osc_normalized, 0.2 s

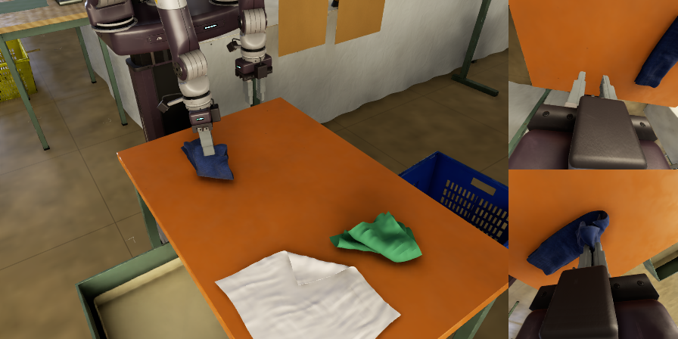R 471 -124 887, 15 3 -99, 89 -44 13, 7. L 360 90 922, -1 0 -100, 1 -100 0, 30. Base. Camera 1256 -466 1481, -67 41 -62, 54 84 -3

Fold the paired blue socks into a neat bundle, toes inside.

[-0.087, 0.034, -0.012, -0.017, -0.112, 0.173, 0.89, 0.000, 0.000, 0.000, 0.000, 0.000, 0.000, 0.37, 0.000, 0.000, 0.000]
